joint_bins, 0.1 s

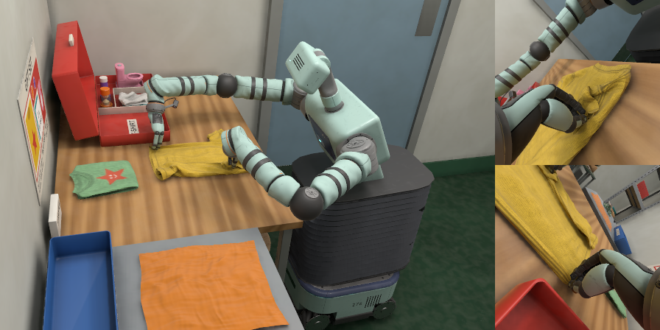R joints 113 45 -62 44 140 -90 -44, 764 -126 797, 19 0 -98, 1 100 0, 0, tips 13 36 103, 18 47 105, 3 47 104. L joints 99 62 -52 107 138 -78 -14, 530 49 804, -2 -12 -99, 18 98 -13, 0, tips 14 -37 103, 18 -48 105, 4 -47 104. Torso joints 31. Base. Camera 917 1317 1671, -27 -79 -55, -96 28 7

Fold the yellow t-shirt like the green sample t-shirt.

128 128 128 128 128 128 128 0 128 128 128 128 128 128 128 128 128 129 128 128 128 129 128 129 0 128 128 128 128 129 127 128 128 128 128 128 128 128
